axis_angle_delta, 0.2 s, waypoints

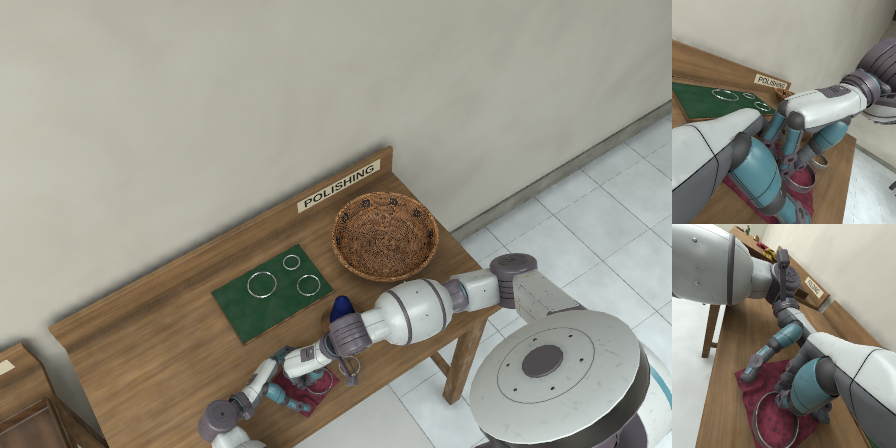R 568 137 22, 3 3 -100, 60 80 4, 0, tips 20 46 154, 30 63 155, 4 63 155. L 570 136 19, -46 -71 -53, -79 60 -11, 119, tips 26 10 151, 30 -130 153, 6 -130 154. Base. Camera -5 421 1619, 46 -34 -82, -63 -78 -4

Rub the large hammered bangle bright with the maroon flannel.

right position: 0.1 0.0 -0.2; thumb: 0.0 0.0 -0.1; index: 0.0 0.3 0.0; middle: 0.0 0.0 0.0
left position: -0.1 0.0 -0.8; rotation: 0.72 0.69 0.12 0.8; gripper: 10.5; thumb: -0.9 -0.3 0.0; index: 0.0 0.0 0.0; middle: -0.5 0.7 0.2
base: 0.0 0.0 0.0
